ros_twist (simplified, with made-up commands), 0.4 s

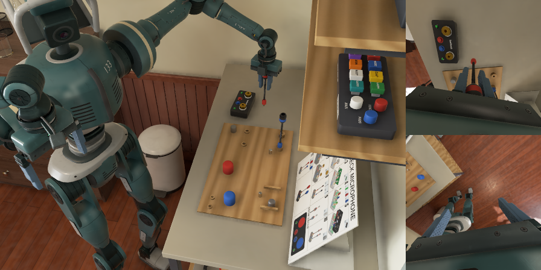R 321 -265 534, 0 0 -100, 0 -100 0, 110. L 322 626 173, 0 0 -100, 100 8 0, 23. Base. Camera 931 -518 1152, -46 55 -69, 80 59 -6

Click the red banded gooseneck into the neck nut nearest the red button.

right_twist: {linear: {x: 0.000, y: 0.000, z: 0.000}, angular: {x: 0.00, y: 0.00, z: 0.00}}
right_gripper: {position: 0.110}
left_twist: {linear: {x: -0.204, y: 0.109, z: 0.012}, angular: {x: 0.01, y: 0.01, z: 0.07}}
left_gripper: {position: 0.011}
cmd_vel: {linear: {x: 0.000, y: 0.000}, angular: {z: 0.000}}
